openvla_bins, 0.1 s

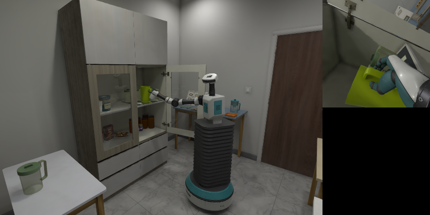R -159 -234 2389, -64 -39 66, 73 -3 68, 35, tips 15 22 124, 23 73 125, 6 71 124, -10 41 62, -21 39 55. Base. Camera 1558, -1 -97 -23

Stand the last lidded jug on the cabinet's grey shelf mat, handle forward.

128 128 128 128 128 128 99 128 127 129 129 129 128 129 129 129 128 128 128 128 128 128 128 128 128
